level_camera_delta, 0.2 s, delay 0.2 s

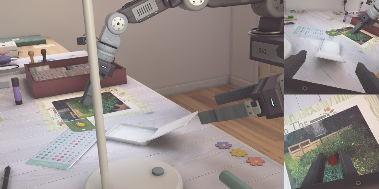R -195 340 1008, -42 90 -11, -24 0 97, 31. L 140 257 672, -84 35 43, 45 0 89, 108. Camera 358, -2 31 95, 100 5 0

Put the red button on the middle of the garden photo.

R501486500500500500500 L500500500
